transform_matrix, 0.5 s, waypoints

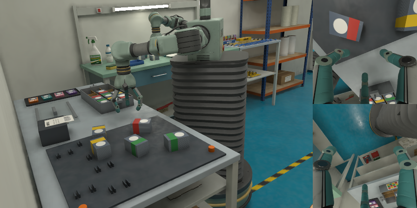R 384 -203 199, 0 0 -100, 10 100 0, 142, tips 0 -82 147, 71 41 147, -71 41 147. L 288 560 99, 1 0 -100, 57 82 1, 81, tips 0 49 147, 42 -24 146, -42 -24 146. Base. Camera -178 1504 478, 31 -89 -34, -95 -31 -8
right matrix: -0.995 0.097 0.001 0.384 0.097 0.995 0.004 -0.203 -0.001 0.004 -1.000 0.199; gripper: 0.142; thumb: 0.000 -0.082 0.147; index: 0.071 0.041 0.147; middle: -0.071 0.041 0.147
left matrix: -0.822 0.569 0.007 0.288 0.569 0.822 0.003 0.560 -0.004 0.006 -1.000 0.099; gripper: 0.081; thumb: 0.000 0.049 0.147; index: 0.042 -0.024 0.146; middle: -0.042 -0.024 0.146
base: 0.000 0.000 0.000

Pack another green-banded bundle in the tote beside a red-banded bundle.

right matrix: -0.995 0.097 0.002 0.384 0.097 0.995 0.005 -0.203 -0.001 0.005 -1.000 0.199
left matrix: -0.845 0.535 -0.005 0.167 0.535 0.845 0.001 0.753 0.005 -0.002 -1.000 0.088; gripper: 0.082
